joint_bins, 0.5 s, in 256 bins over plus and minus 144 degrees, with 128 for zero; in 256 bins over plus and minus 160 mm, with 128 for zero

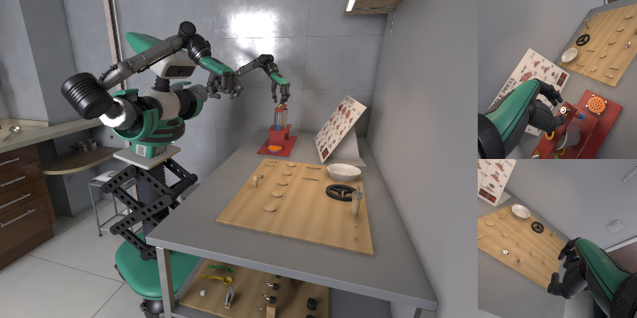R joints 151 66 -95 114 -86 91 -132, 471 -235 327, 6 0 -100, 100 1 6, 17, tips 17 24 106, 17 70 108, 6 43 74, -10 40 66, -21 39 59. L joints 145 71 -107 96 106 -74 -1, 544 323 256, 0 0 -100, -89 45 0, 25, tips 15 -27 124, 24 -67 125, 6 -67 125, -10 -40 61, -22 -39 54. Torso joints 161. Base. Camera 781 -1035 447, -29 89 -35, 95 31 0

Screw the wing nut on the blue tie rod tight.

128 128 128 128 128 128 128 46 128 128 128 128 128 128 128 128 128 128 128 128 128 128 128 132 119 124 134 107 112 186 72 128 128 128 128 128 128 128 128 128 128 128 130 128 128 131 128 128 128 128
